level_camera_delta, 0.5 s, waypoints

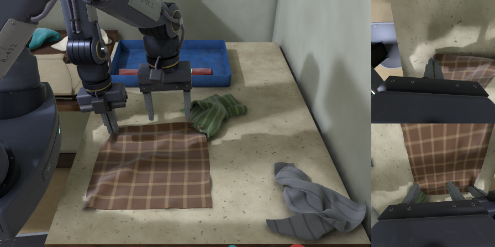R -37 497 723, 7 100 0, -100 6 0, 73. L -188 594 794, 15 99 0, 99 -15 -1, 3. Base. Camera 611, 0 59 81, 100 0 0

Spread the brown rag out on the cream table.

R560510570500500500501 L500501500500500499501 B500500500
